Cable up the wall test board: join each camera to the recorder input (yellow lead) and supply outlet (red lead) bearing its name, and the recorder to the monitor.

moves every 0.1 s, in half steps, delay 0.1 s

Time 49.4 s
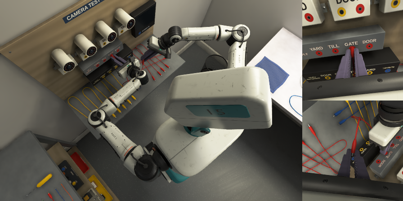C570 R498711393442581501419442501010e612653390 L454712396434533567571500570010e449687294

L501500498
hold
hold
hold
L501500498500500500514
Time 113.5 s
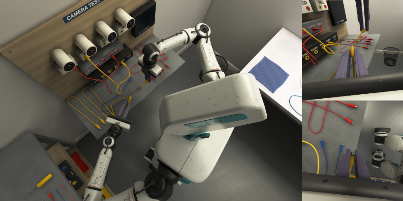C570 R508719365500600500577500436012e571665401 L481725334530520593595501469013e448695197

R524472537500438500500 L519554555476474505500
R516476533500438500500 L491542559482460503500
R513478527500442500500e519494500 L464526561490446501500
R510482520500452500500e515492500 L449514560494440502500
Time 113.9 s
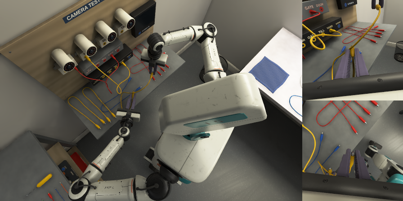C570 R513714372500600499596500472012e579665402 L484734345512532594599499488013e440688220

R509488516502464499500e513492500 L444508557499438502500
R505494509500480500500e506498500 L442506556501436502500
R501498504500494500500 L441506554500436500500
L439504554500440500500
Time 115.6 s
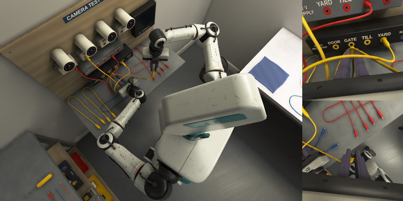C570 R514711376499600500600501498012e582663402 L451737379435535567572500569013e459702269

L485502511
L484500509
L483500507
hold
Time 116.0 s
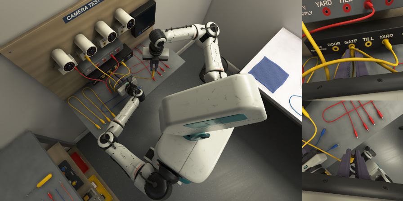C570 R514711375499600500600501497012e582663402 L450738380435535567572500570013e459702270

L483500507500498500500
hold
hold
L488502502
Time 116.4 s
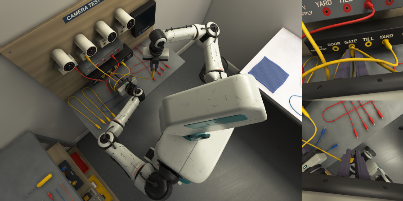C570 R514711375499600500600501498012e582663402 L450737380434536566571500570013e459702270

L491502499
L496502493
L499502490
L500502492
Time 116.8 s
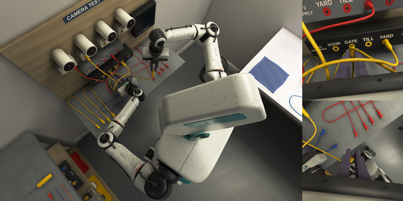C570 R514711376499600500600501498012e582663402 L450737380434535567571500570013e459702269

L497502497
L492502502
L488502508
L484500509
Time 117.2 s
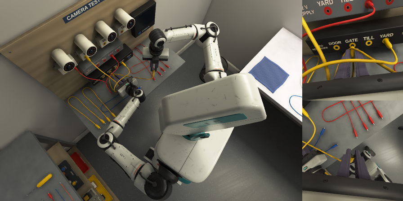C570 R514711375500600500600500498012e582663402 L450738379434535567571500570013e459702269

L484502509
hold
hold
hold
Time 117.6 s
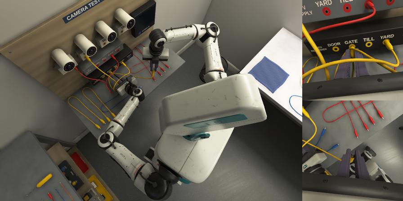C570 R514711375499600501600501497012e582663402 L449738381434536567571500570013e459702270

L483500507
L478500511
L477500513
L473500515
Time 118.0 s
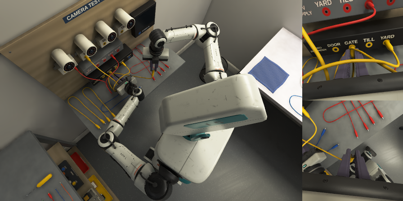C570 R514711375499600501600502497012e582663402 L449738381434536566571500570013e459702270

L470500518
L468498518
L471498515
L473498513
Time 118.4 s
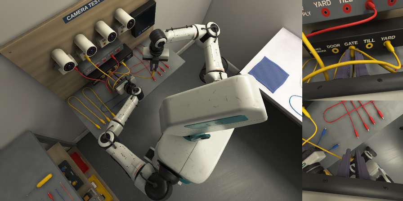C570 R514711375498600501600502497013e582663402 L448738382435536566571500570013e460701271

L478500509
L483500505
L490500501
L493500496
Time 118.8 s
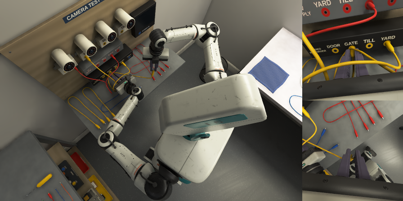C570 R514711376499600500600501497012e582663402 L448738382435536567571500570013e459701270

L494500495
hold
hold
L494500495500498500511
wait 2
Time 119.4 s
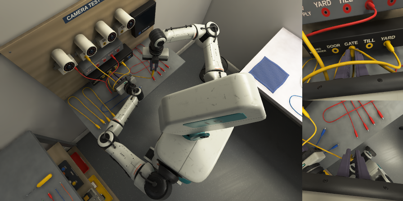C570 R514711376499600500600501498012e582663402 L448738382435536567572500570013e459702270

hold
L506500492500500500500
L519498480
L533496465500504500500
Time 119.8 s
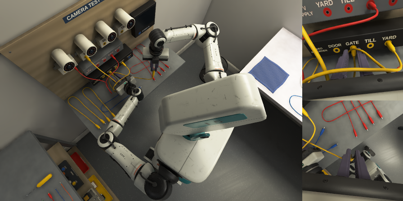C570 R515711375500600500600500498012e582663402 L448737381434535566571500570024e459702270

L545492455500512500500
L556488445500522500500
L565482434500534500500
L569482433500546500500
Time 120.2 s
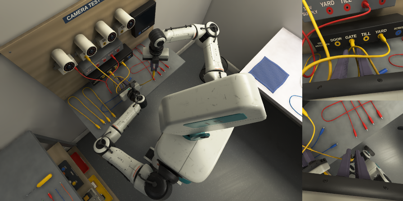C570 R515711375500600500600500499012e582663402 L457736371440536572577500564024e454702262

L566486436500554500500e447460395
L563488441500558500500
L560488444500560500500
L561486446499560498500
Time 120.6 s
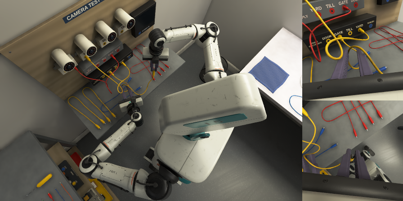C570 R515711375500600500600500499012e582663402 L471732357471535589595501531024e443695240

L565482446499560498500
L570468464500548500504
L576448495500528500500
L575434527
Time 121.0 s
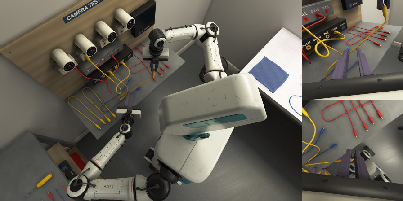C570 R515711375500600500600500499012e582663402 L485728346509535593600500491024e439684223

L570430545500498500500
L565430549502490499500
L565430549502488499500
L561434550500490500500
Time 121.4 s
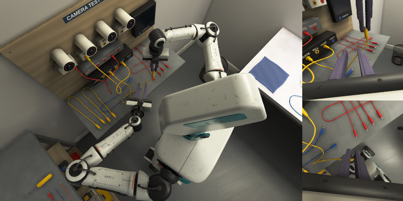C570 R515711375500600500600500499012e582663402 L500713354510535593599500490028e439675241

L556444552500490500500
L544468547502492499500
L524498537
L508512525
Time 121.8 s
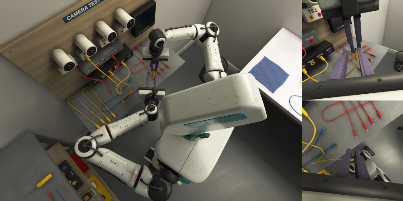C570 R515711375500600500600500499012e582663402 L513702365503535594600500497028e447668262

L501510510
hold
hold
hold
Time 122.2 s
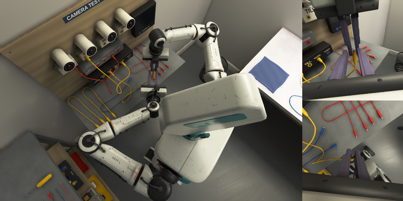C570 R515711375500600500600500499012e582663402 L514704368503534594600500497028e448670265

L499506504513500500500
L500510508527500500500
L500516508541502498500
L502518508549502497500
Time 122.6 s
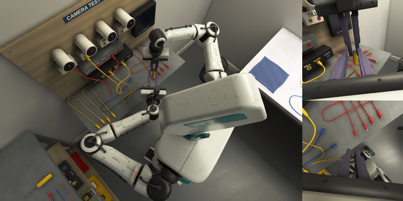C570 R515711375500600500600500499012e582663402 L514705369503521598600500497028e448678264

L504520505552502499500
L504520505552502499500e531608472
L503520503550504499500e535582485
L504518501550504499500e541568498
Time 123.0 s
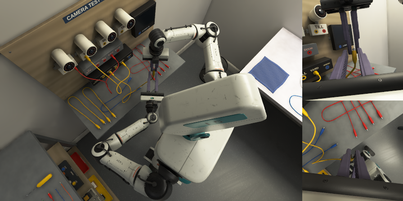C570 R515711375500600500600500499012e582663402 L514710370504484599600499496028e453704258

L507514502538504501500e538548507
L506510505523502501500e527528513
L501506504512500498500
L501502502504500499472
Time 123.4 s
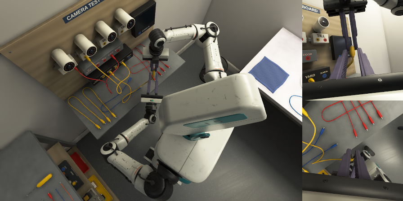C570 R515711375500600500600500499012e582663402 L515713371506461592600500494028e460715258

hold
hold
hold
hold
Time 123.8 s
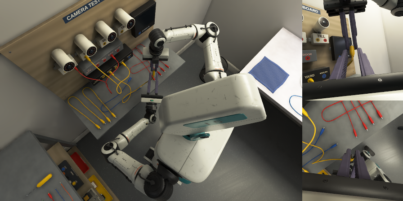C570 R515711375500600500600500499012e582663402 L515713371506460592600500494018e461716259

hold
hold
hold
R500500500500500500514
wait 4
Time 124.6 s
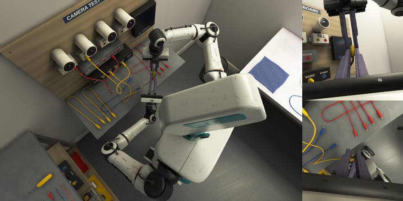C570 R515711375500600500600500499025e582663402 L515713371506460592600500494012e461715259

hold
R501496502
R501484510
R504470511
R514460491e508476498
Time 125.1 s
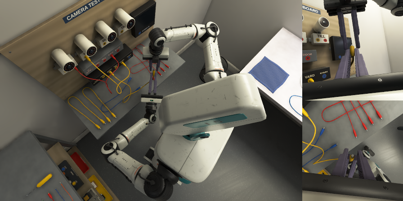C570 R515710376500600500600500499026e582663402 L515713371506460592600500494012e461716259

R521458473e509464495 L497496497
R520464469 L484484490496496499500
R514476477 L463470482489488497500
R507490488 L441454472483482493500
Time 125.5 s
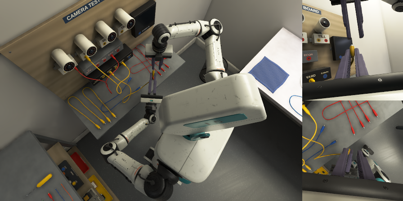C570 R518701372500600500600500499026e583657402 L513712370505461592600500495012e460715257

L428444464481478491500e459466456
L416442459479474492500e456454459
L405446456476472491500e458450459
L399456456476472491500e460446458
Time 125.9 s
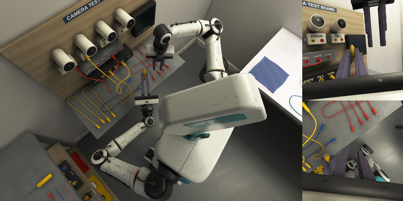C570 R519700371500600500600500499026e583657401 L498701363488476596599495511012e451708248

L393466458476472491500
L388476457474472491500
L386484457474472491500
L385488458476472491500
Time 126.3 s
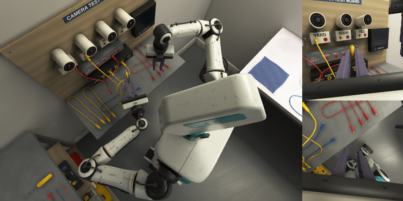C570 R519700371500600500600500499026e583657401 L475693354467496594594492532012e443695238

L385490458476472489500
L386490456476472489500
L385490458476474491500e491434457
L384490462476474491500e496442468
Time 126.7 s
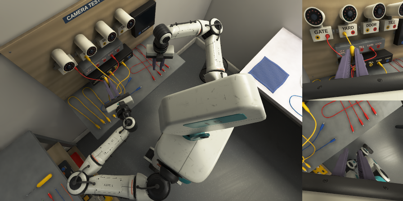C570 R519700371500600500600500499026e583657401 L450690344449515585585494552012e439683227

L385490475477476492500e498456480
L396492494481482493500e498466499
L407496518488486495500e498478515
L419496537493492498500
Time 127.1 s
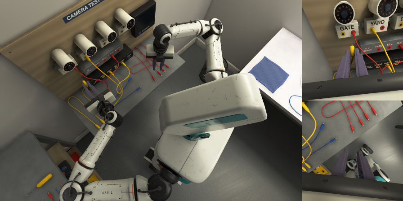C570 R519700371500600500600500499026e583657401 L425688339437531571575499566012e438672222

L430496545498496499500
L448500543
L466500533
L486502517501500502500
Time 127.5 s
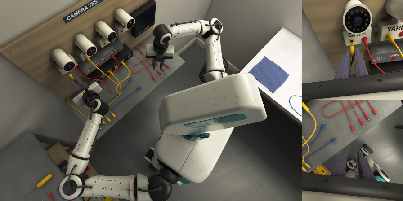C570 R519700371500600500600500499026e583657401 L410687348435535568572500569012e438670229

hold
hold
hold
hold
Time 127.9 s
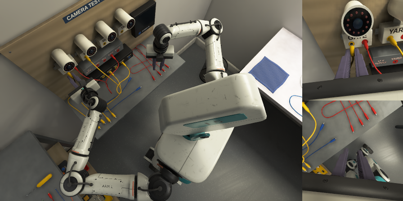C570 R519700371500600500600500499026e583657401 L408687350435534568572500569012e438671231

L495500506495500497500
L490502509494500495500
L488500510494500495500
L490500509
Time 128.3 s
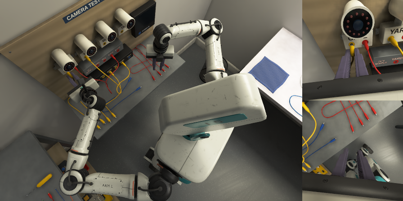C570 R519700371500600500600500499026e583657401 L407688351435537567572500570012e438670232

L492498509
L492500509
hold
hold
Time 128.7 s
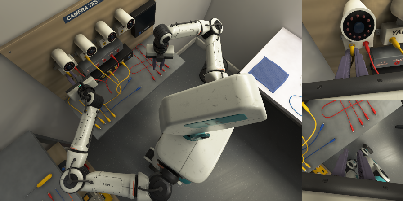C570 R519700371500600500600500499026e583657401 L406688352436539566572501570012e438669234

hold
hold
L490500509
L488500510
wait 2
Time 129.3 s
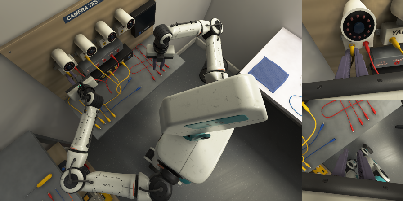C570 R519700370500600500600500499026e583657401 L406688352436539566572501569012e438669234

L494502506
L498502501
L501504498
L506504494
L506502492
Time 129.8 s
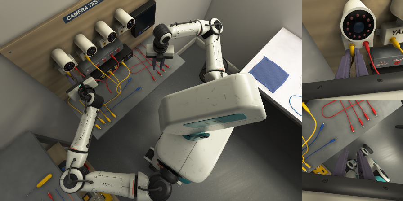C570 R519700371500600500600500499026e583657401 L406688352436538566572501569012e438669233

L501500498
L495500504
L492500509
L493500511
